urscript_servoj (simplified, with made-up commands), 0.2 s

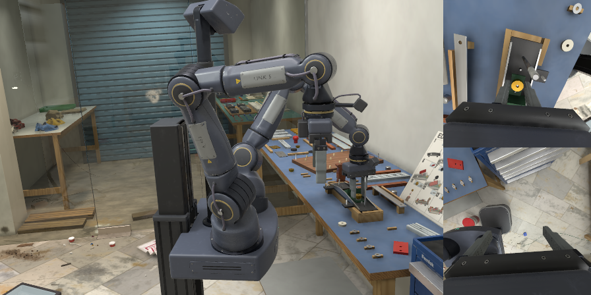R joints 21 -13 9 92 -18 96 -15, 289 -369 1213, 0 0 -100, 0 -100 0, 110. L joints -7 32 -11 101 -19 48 -57, 471 237 930, 0 0 -100, -93 -38 0, 31. Torso joints 533. Base. Camera 228 -1295 1499, -16 96 -24, 99 15 -6
right: servoj([0.3714, -0.2309, 0.1558, 1.6067, -0.3080, 1.6799, -0.2650])
right: rq_move(0)
left: servoj([-0.1155, 0.5605, -0.1880, 1.7549, -0.3340, 0.8429, -1.0007])
left: rq_move(184)
set_torso([0.533])
set_base([0.000, 0.000, 0.0000])

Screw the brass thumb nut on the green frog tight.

left: servoj([-0.1997, 0.5702, -0.2995, 1.7566, -0.2565, 0.8290, -0.5817])
left: rq_move(205)
